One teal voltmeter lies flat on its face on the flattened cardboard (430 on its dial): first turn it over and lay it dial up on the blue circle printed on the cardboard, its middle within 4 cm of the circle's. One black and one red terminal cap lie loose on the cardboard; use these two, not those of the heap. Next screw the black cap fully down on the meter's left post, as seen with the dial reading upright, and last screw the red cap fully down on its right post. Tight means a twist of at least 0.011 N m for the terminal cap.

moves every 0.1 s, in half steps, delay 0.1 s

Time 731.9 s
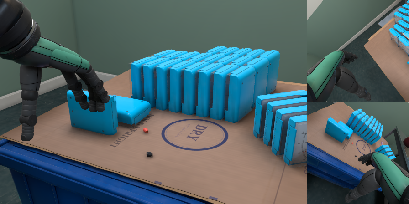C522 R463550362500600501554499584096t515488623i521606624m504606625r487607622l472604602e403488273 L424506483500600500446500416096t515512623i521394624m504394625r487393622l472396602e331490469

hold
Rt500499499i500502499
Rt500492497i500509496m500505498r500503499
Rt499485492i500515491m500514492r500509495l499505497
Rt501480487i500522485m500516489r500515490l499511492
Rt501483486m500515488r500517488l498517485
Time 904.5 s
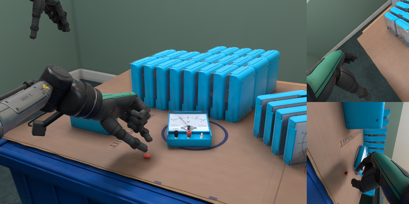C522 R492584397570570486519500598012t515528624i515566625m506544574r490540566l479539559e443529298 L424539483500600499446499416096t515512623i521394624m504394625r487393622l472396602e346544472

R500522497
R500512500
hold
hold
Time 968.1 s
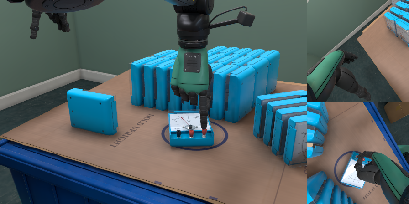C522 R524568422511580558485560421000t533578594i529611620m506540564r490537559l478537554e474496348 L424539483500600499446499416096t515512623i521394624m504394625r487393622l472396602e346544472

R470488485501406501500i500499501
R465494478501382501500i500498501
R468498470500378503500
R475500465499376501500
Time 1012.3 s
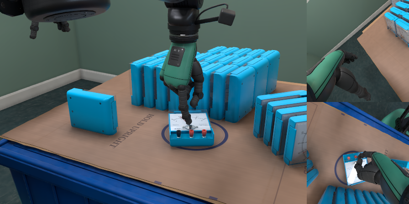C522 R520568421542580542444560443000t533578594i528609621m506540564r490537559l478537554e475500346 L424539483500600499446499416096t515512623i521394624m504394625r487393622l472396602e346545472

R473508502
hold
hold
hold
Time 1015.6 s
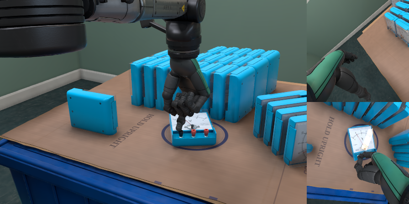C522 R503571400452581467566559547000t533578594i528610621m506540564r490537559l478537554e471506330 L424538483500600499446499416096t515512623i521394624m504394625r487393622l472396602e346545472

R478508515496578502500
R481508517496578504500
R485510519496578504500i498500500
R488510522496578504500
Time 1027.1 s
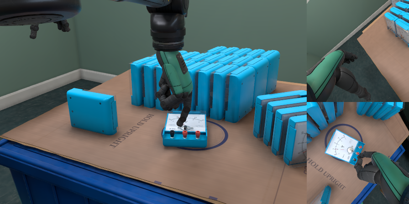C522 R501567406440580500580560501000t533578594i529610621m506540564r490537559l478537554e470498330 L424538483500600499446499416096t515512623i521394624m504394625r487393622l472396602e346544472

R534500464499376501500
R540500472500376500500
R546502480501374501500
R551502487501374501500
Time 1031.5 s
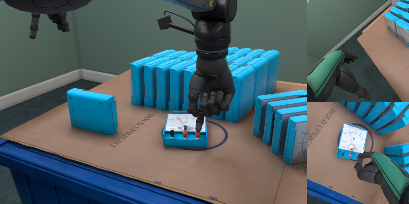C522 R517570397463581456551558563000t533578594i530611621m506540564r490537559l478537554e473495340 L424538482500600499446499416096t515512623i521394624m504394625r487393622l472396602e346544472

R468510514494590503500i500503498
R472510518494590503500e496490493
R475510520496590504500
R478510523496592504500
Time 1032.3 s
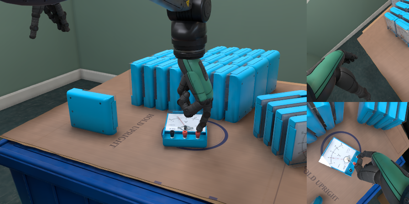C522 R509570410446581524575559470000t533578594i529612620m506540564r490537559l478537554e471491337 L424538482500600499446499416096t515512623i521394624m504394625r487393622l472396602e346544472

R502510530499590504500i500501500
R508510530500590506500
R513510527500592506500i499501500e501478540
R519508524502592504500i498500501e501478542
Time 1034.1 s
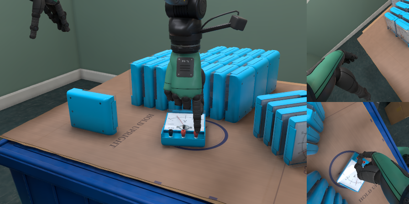C522 R521571421511580558486559421000t533578594i527609622m506540564r490537559l478537554e471483353 L424539483500600499446499416096t515512623i521394624m504394625r487393622l472396602e346544472

R496486499504492501500
R481486493503450500500
R468490484501406501500i502501500
R465496475501380501500
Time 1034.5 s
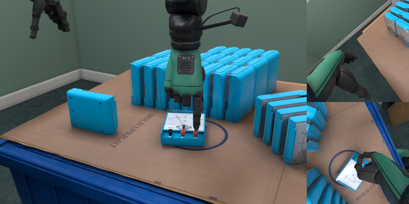C522 R518568420497580560504560420000t533578594i526609622m506540564r490537559l478537554e471484347 L424538483500600499446499416096t515512623i521394624m504394625r487393622l472396602e346544472

R470498471501374501500
R476500464500374500500
R483500459500374500500
R493502458501374501500
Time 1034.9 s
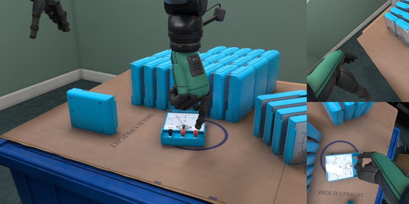C522 R510568412451580536564560453000t533578594i528610622m506540564r490537559l478537554e471490338 L424538483500600499446499416096t515512623i521394624m504394625r487393622l472396602e346544472

R503500459501374501500
R513502460500374500500
R522500463500374500500
R529500470501374501500
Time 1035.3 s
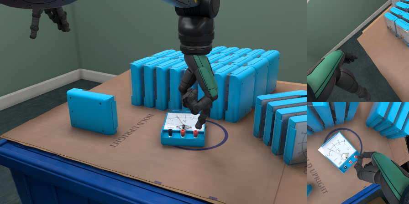C522 R511569402442580485577560520000t533578594i528610622m506540564r490537559l478537554e472494338 L424538483500600499446499416096t515512623i521394624m504394625r487393622l472396602e346544472

R536500476501374501500
R541502486503374500500
R542500496503374500500
R541500506503374500500
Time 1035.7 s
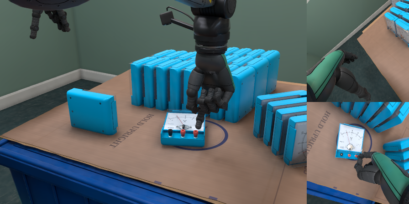C522 R520569397475580446532560573000t533578594i528610622m506540564r490537559l478537554e474494345 L424539483500600499446499416096t515512623i521394624m504394625r487393622l472396602e346544472

R540500513501374499500
R536502523501374499500
R531500532500374500500
R522500538501374501500
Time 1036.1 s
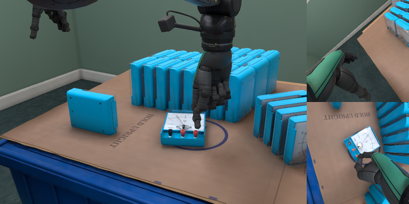C522 R531569401533580450456560567000t533578594i528610622m506540564r490537559l478537554e475495352 L424539483500600499446499416096t515512623i521394624m504394625r487393622l472396602e346544472

R514500541501372501500
R504500542501372501500
R495500543501374501500
R485500541501376501500
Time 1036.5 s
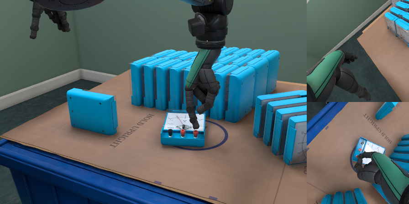C522 R534569410559580488421560516000t533578594i528610622m506540564r490537559l478537554e475496354 L424539483500600499446499416096t515512623i521394624m504394625r487393622l472396602e346544472

R480500536503382500500
R484500523501424499500
R495498509500470500500
hold
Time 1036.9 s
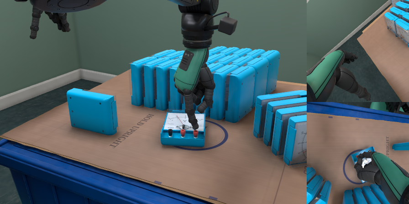C522 R530569418554580527429561464000t533578594i528610622m506540564r490537559l478537554e475496352 L424538482500600499446499416096t515512623i521394624m504394625r487393622l472396602e346544472

R500500500500500500500
hold
hold
R499500499
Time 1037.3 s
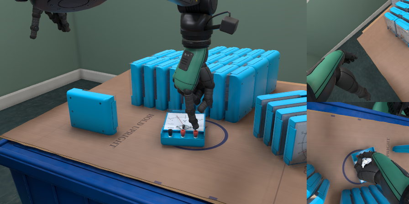C522 R530569418554580528429560464000t533578594i528610622m506540564r490537559l478537554e475496352 L424539483500600499446499416096t515512623i521394624m504394625r487393622l472396602e346544472

R499504499
R499508499
R500508500
R500506500i501501499
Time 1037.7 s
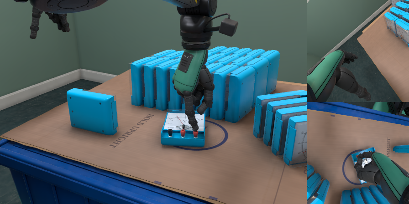C522 R530570418554580528429560464000t533578594i528610622m506540564r490537559l478537554e475496352 L424538483500600499446499416096t515512623i521394624m504394625r487393622l472396602e346544472

R503510500500502500500
R507510496500518500500
R512508490500538500500i500501500
R514508486500548497500
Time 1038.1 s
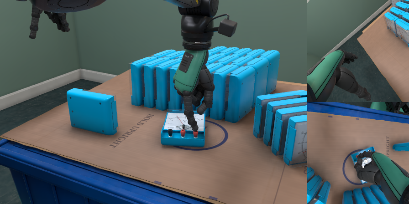C522 R531570417556581520424559473000t533578594i529610621m506540564r490537559l478537554e475496354 L424538482500600499446499416096t515512623i521394624m504394625r487393622l472396602e346544472

R512508484500550497500
R511508483500550497500
R511508483500550497500i500501499
R509508481500550497500
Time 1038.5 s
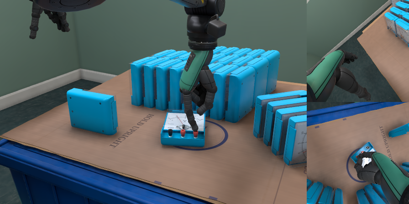C522 R533570413559581499419559500000t533578594i529610622m506540564r490537559l478537554e475496355 L424539483500600499446499416096t515512623i521394624m504394625r487393622l472396602e346544472

R508508480501550496500i499501499
R505508480501550496500
R505508480500550497500
R505508480498550496500i498500500
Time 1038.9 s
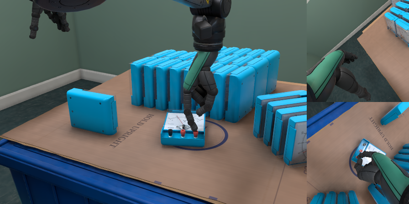C522 R533571409555581480424559528000t533578594i530610621m506540564r490537559l478537554e475496355 L424538482500600499446499416096t515512623i521394624m504394625r487393622l472396602e346544472

R502508480498550496500i498499501
R499508480498550496500
R499508480498550496500
R498508482498550496500i497500500
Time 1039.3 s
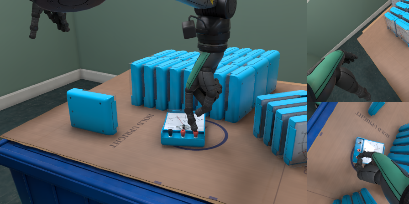C522 R532571404543581460440559554000t533578594i530610621m506540564r490537559l478537554e475496354 L424538483500600499446499416096t515512623i521394624m504394625r487393622l472396602e346544472

R497508480498550496500
R494508480497550497500
R492508482496550496500
R491508483496552496500i497499501
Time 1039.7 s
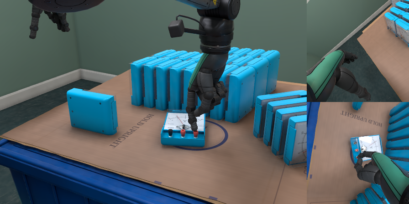C522 R530571400527581448462559571000t533578594i529610621m506540564r490537559l478537554e475496352 L424538483500600499446499416096t515512623i521394624m504394625r487393622l472396602e346544472

R491508483496552496500
R490508485497550497500
R491510486497548497500
R494508489496532496500
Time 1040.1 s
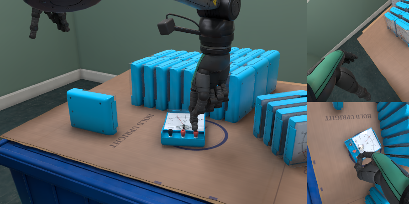C522 R526571398508581442487558580000t533578594i529609622m506540564r490537559l478537554e474495349 L424538483500600499446499416096t515512623i521394624m504394625r487393622l472396602e346544472

R498508493
R501508496496504499500
hold
hold
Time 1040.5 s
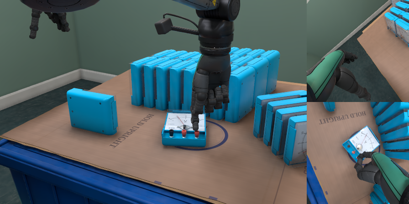C522 R526571398507581442489558581000t533578594i529609622m506540564r490537559l478537554e474495348 L424538483500600499446499416096t515512623i521394624m504394625r487393622l472396602e346544472

R500506497i498501500
R499504501
R500500500
R500496500
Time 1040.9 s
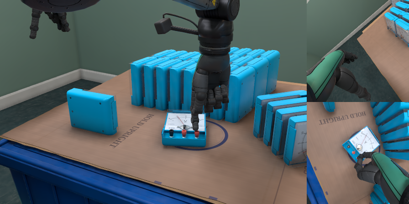C522 R526570398507581441490559580000t533578594i528609622m506540564r490537559l478537554e474495348 L424539483500600499446499416096t515512623i521394624m504394625r487393622l472396602e346544472

R501494499i499502499
R500492500
Ri502500499
Ri502500500
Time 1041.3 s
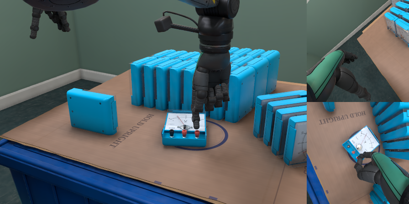C522 R526569398507580441490560580000t533578594i528610621m506540564r490537559l478537554e474495348 L424538483500600499446499416096t515512623i521394624m504394625r487393622l472396602e346544472

hold
hold
R506502497
R510504496499498499500
R510508496
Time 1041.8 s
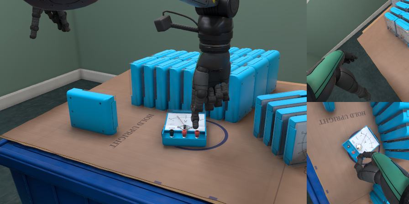C522 R527570398507580441490560579000t533578594i529610622m506540564r490537559l478537554e474495349 L424538483500600499446499416096t515512623i521394624m504394625r487393622l472396602e346544472

R506508497
R503508497
R500510494500506500500
R491510492497528500500
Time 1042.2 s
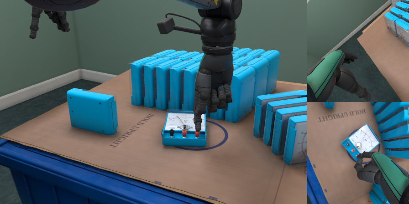C522 R527570398507580441491559580000t533578594i529609622m506540564r490537559l478537554e474495349 L424538483500600499446499416096t515512623i521394624m504394625r487393622l472396602e346544472

R484508488497552500500i499501499
R477508486496566499500e495492482
R474508489496572499500i499502499
R473508494494572500500i498501500
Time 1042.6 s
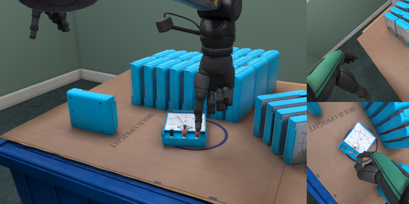C522 R523570397487581443518559579000t533578594i530610621m506540564r490537559l478537554e474494345 L424539483500600499446499416096t515512623i521394624m504394625r487393622l472396602e346545472

R473508496496572502500
R473508499494570500500
R476508502494570500500
R476508505494572500500
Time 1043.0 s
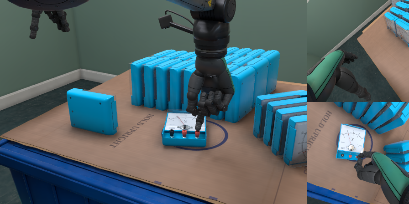C522 R517570398461581456553559561000t533578594i530610621m506540564r490537559l478537554e473494341 L424538483500600499446499416096t515512623i521394624m504394625r487393622l472396602e346545472

R476508508496572502500i497500500
R478508512496572502500
R479508513496572502500
R482508516494572503500
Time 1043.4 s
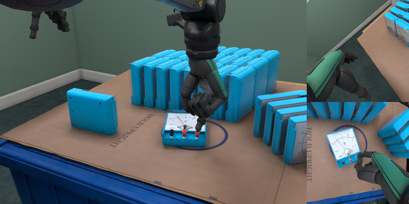C522 R512571402445581481576558528000t533578594i530610621m506540564r490537559l478537554e472494337 L424539483500600499446499416096t515512623i521394624m504394625r487393622l472396602e346545472

R483508517496572504500i497500500
R488508519497570503500
R489508520497570503500
R492508520496572504500i497499501
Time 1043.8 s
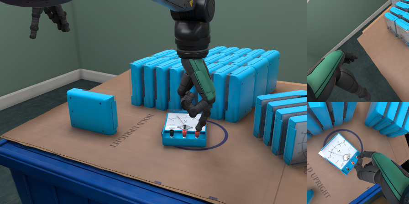C522 R510571407442581510581558489000t533578594i529610621m506540564r490537559l478537554e471492337 L424539483500600499446499416096t515512623i521394624m504394625r487393622l472396602e346545472

R495508523497572506500e501480523
R499508524499572504500e499478524
R501508523499572504500
R505510521499572504500
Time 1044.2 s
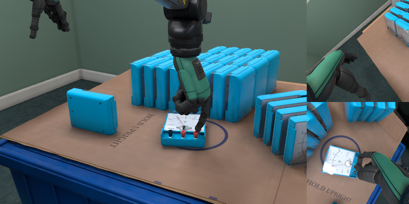C522 R511570414456581539562559448000t533578594i528610621m506540564r490537559l478537554e471487342 L424539482500600499446499416096t515512623i521394624m504394625r487393622l472396602e346545472

R508510521502570504500
R510510521502570504500
R510510518502566504500i499500500
R506510511502544504500i499499500
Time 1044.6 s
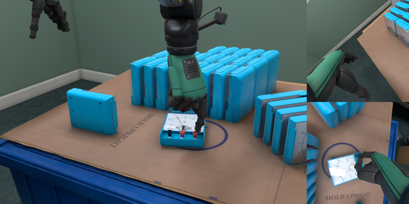C522 R514570419476581554535559427000t533578594i528610621m506540564r490537559l478537554e471484347 L424538482500600499446499416096t515512623i521394624m504394625r487393622l472396602e346544472

R500510506502520504500
hold
hold
R499506499i498498501
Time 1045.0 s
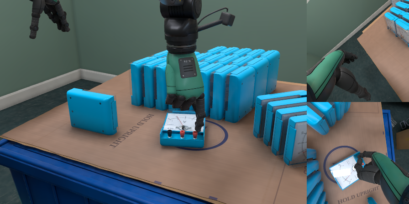C522 R515570420484581556525558423000t533578594i529611621m506540564r490537559l478537554e471484349 L424538482500600499446499416096t515512623i521394624m504394625r487393622l472396602e346545472

R501504496
R503500497
R500496500i498499501
R499494501
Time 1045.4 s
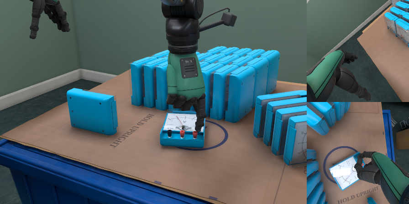C522 R515570419483581556524559423000t533578594i528609622m506540564r490537559l478537554e471484348 L424539483500600499446499416096t515512623i521394624m504394625r487393622l472396602e346545472

R497492500i500500501
R499494499i502501499
hold
hold
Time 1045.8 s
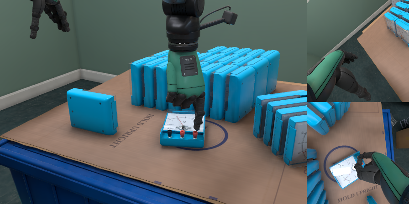C522 R515569419483580557524560423000t533578594i528609622m506540564r490537559l478537554e471484347 L424538483500600499446499416096t515512623i521394624m504394625r487393622l472396602e346544472

hold
R493504499
R487506496501498501500
R490510496
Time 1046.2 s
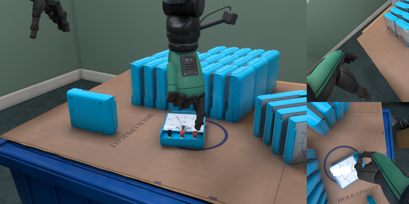C522 R514570419482580557524560424000t533578594i529610621m506540564r490537559l478537554e471484346 L424539483500600499446499416096t515512623i521394624m504394625r487393622l472396602e346544472

R496510499
R497510500
R499512501500504500500
R504512504501518501500
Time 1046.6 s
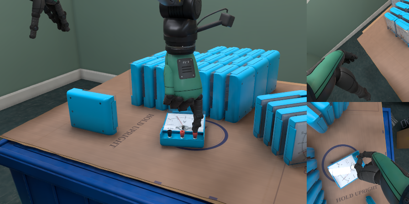C522 R513570419482580557525560424000t533578594i529609621m506540564r490537559l478537554e471484347 L424538482500600499446499416096t515512623i521394624m504394625r487393622l472396602e346544472

R507512507503534503500
R512512508503542503500i500501500
R513512510503544503500
R514510508503546503500
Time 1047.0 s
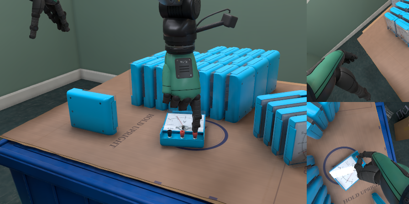C522 R516570420499581559504559419000t533578594i529609621m506540564r490537559l478537554e471483350 L424538482500600499446499416096t515512623i521394624m504394625r487393622l472396602e346545472

R513512507503542503500i499501500
R509512505504528501500
hold
Ri498501500
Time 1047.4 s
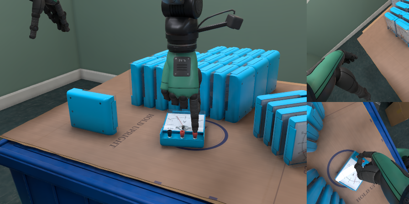C522 R519570421511581558488559420000t533578594i530610621m506540564r490537559l478537554e470482353 L424538482500600499446499416096t515512623i521394624m504394625r487393622l472396602e346545472

hold
R499510501
R500508500
R501504499
R501502499i498501500
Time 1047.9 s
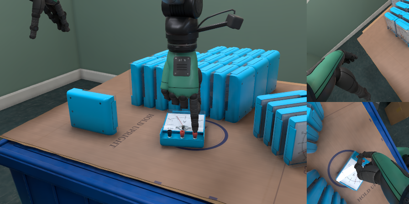C522 R519570421510581558487559420000t533578594i529610622m506540564r490537559l478537554e470482353 L424539483500600499446499416096t515512623i521394624m504394625r487393622l472396602e346545472

R500498500
R497492500
R497480500i499502499
R494446494i500500499e488478483
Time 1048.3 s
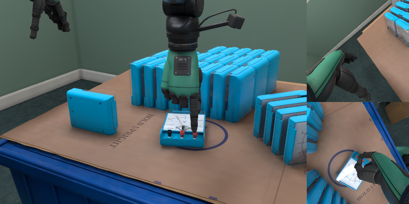C522 R519567421510580559487560421000t533578594i527611621m506540564r490537559l478537554e470482351 L424539483500600499446499416096t515512623i521394624m504394625r487393622l472396602e346545472

R487418488i501499500e481468471
R468410473e475466448
R452420457e469472431
R442428448
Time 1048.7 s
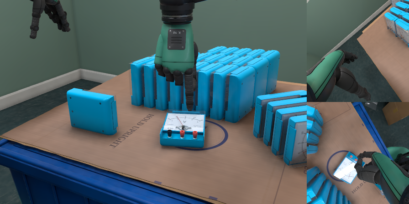C522 R513552416510579560487561422000t533578594i528610621m506540564r490537559l478537554e465475341 L424538483500600499446499416096t515512623i521394624m504394625r487393622l472396602e346544472

R444436449
R462460467
hold
R497500497
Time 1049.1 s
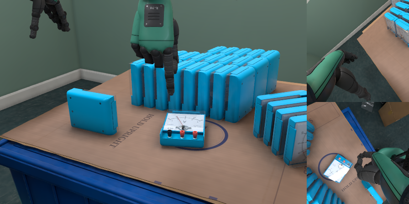C522 R505543409510579560487561422000t533578594i528610621m506540564r490537559l478537554e460473331 L424538483500600499446499416096t515512623i521394624m504394625r487393622l472396602e346545472

hold
hold
hold
R500500500t500494508i499499500m500499504r500500501
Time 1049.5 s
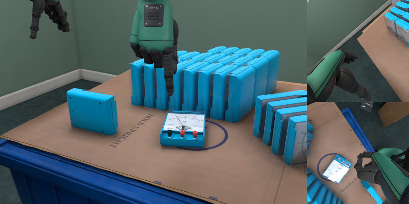C522 R505543409510580560487561422000t533578595i528610621m506540564r490537559l478537554e460473331 L424538482500600499446499416096t515512623i521394624m504394625r487393622l472396602e346545472

Rt497473524i497498502m500500522r500496510l501498503
Rt490436532i494496503m499526553r498510545l501498527
Rt487427521i494495502m499559554r496540561l498521550
Rt487444505i496497501m499557534r496566547l491558546
